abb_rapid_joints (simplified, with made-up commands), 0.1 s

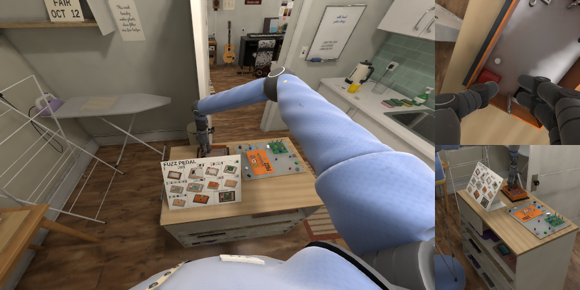R joints 89 11 -120 75 -60 7 -46, 854 -7 65, 0 0 -100, -93 -37 0, 27, tips 0 -25 176, 15 24 178, -15 25 178. Torso joints 874. Base. Camera 138 -14 869, 68 -9 -73, -13 -99 0
MoveAbsJ [89.2,11.2,-120.4,74.7,-59.9,6.6,-45.9], v10, fine, tool0;
g_MoveTo 27.2;
Set_thumb [0.0,-25.0,176.3];
Set_index [15.2,24.4,178.0];
Set_middle [-15.2,25.1,178.2];
Set_torso [873.6];
Set_base [0.0,0.0,0.0];

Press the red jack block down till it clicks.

MoveAbsJ [88.4,10.6,-120.7,73.1,-59.7,7.0,-46.7], v80, fine, tool0;
g_MoveTo 30.4;
Set_thumb [0.0,-27.6,177.2];
Set_index [15.2,24.2,178.2];
Set_middle [-15.2,25.3,178.1];
